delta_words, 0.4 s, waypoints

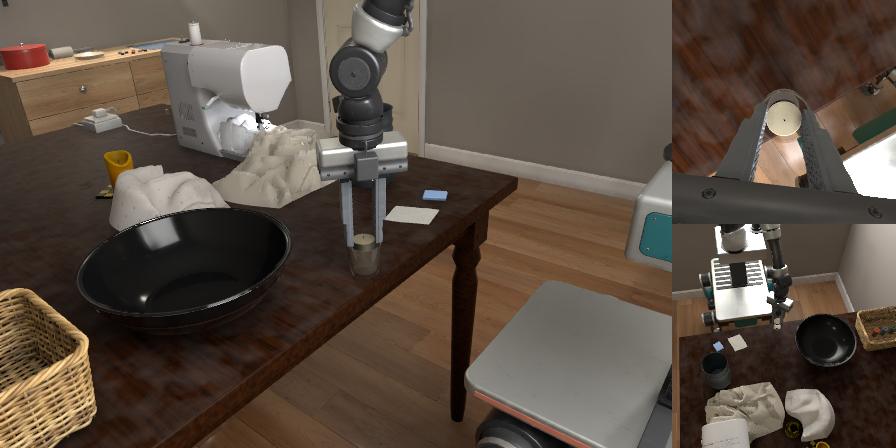R 20 399 751, -1 99 10, 99 0 15, 35. Camera 472, -3 45 89, 100 6 0

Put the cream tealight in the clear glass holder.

R right 0 open 34
